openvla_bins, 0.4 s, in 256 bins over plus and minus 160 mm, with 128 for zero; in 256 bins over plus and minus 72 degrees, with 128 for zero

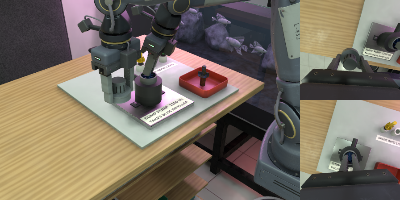R -3 -86 922, -29 72 63, 42 -49 76, 12. L -73 -20 765, 0 84 54, 63 -42 66, 58. Camera 549, 0 -84 -54

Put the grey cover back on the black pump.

128 129 129 128 128 128 55 128 128 128 128 128 128 112
